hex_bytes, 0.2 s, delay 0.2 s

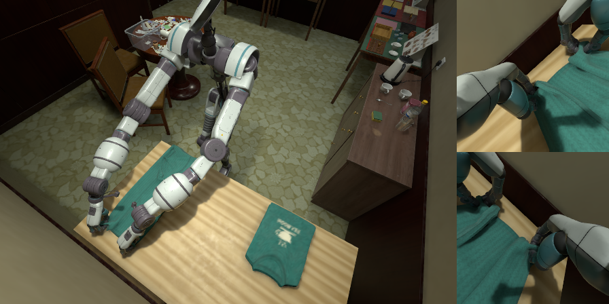R -613 1190 324, -1 100 0, -26 0 -96, 4, tips 24 53 147, 30 75 151, 6 80 152. L -436 1192 227, 0 100 0, 70 0 71, 4, tips 24 -53 146, 30 -74 151, 6 -81 151. Base. Camera 2012, 4 83 56, 100 -5 0

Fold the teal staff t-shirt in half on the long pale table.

7FA7E8812800800800ED37F77C38218018268118007F880E7F8817808800800800F3E7F684F8268017D281E8007F680F800800800
